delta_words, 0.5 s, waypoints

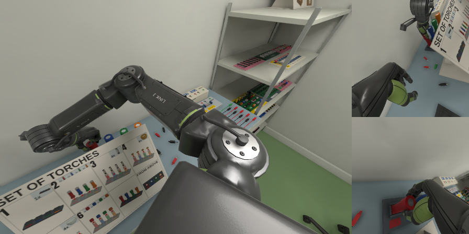R -375 493 326, 0 100 0, 9 0 100, 30, tips 14 23 124, 24 69 126, 6 68 125, -10 41 57, -21 40 52. L -556 388 25, 0 100 0, -2 0 -100, 13, tips 15 -27 124, 15 -66 125, 7 -44 74, -10 -40 66, -21 -39 60. Base. Head -59 44. Camera 619, 0 70 72, 100 0 0

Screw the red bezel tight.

R left 1 near 2 cw 46 close 15t503507499i499494498m500498500r500500499l500501499 L away 1 close 1t500500500i499500500m500500500r500500500l500500500 B500500500 E504500
